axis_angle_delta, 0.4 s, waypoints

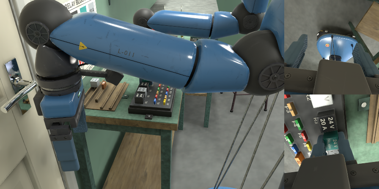R 396 -294 873, 0 0 -100, 97 -26 0, 27. L 558 172 988, 0 0 -100, 0 -100 0, 94. Base. Camera 438 538 1303, -2 -86 -51, -100 5 -4

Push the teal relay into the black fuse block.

right position: -0.1 0.0 0.1; rotation: -0.14 0.99 0.05 0.1; gripper: 4.1
left position: 0.0 0.0 0.0
base: 0.0 0.0 0.0
